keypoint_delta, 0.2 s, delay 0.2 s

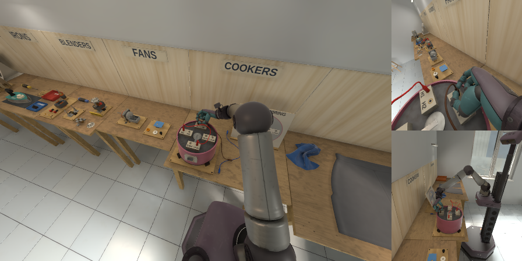R 12 612 548, -67 66 -33, -42 3 91, 1, tips 19 35 106, 18 57 108, 7 45 62, -10 43 56, -22 42 51. Base. Camera 795, 0 78 62, 100 0 0

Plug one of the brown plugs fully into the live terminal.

R514489503510503488498505517t499490500i499511500m500499506r500498505l500498504 B500500500
